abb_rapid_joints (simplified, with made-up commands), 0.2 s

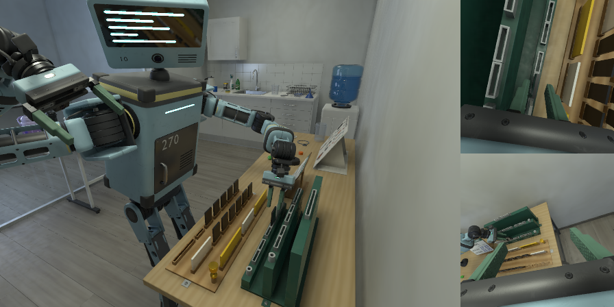R joints 113 116 -41 138 121 -85 -141, 222 -402 519, 74 18 -64, 1 -97 -25, 110. L joints 82 26 -84 88 -96 68 -31, 483 37 124, 0 -37 -93, -100 0 0, 28. Torso joints 505. Base. Camera 660 -675 632, -42 82 -38, 89 45 -1
T_ROB_R: MoveAbsJ [113.5,115.6,-40.5,137.6,120.7,-84.6,-141.3], v10, fine, tool0;
T_ROB_R: g_MoveTo 110.0;
T_ROB_L: MoveAbsJ [81.8,25.8,-83.8,87.9,-95.9,68.4,-30.8], v10, fine, tool0;
T_ROB_L: g_MoveTo 27.8;
Set_torso [504.7];
Set_base [0.0,0.0,0.0];

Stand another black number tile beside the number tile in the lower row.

T_ROB_L: MoveAbsJ [83.1,25.7,-83.4,91.4,-96.0,69.8,-26.9], v150, fine, tool0;
Set_base [-0.1,0.1,0.0];
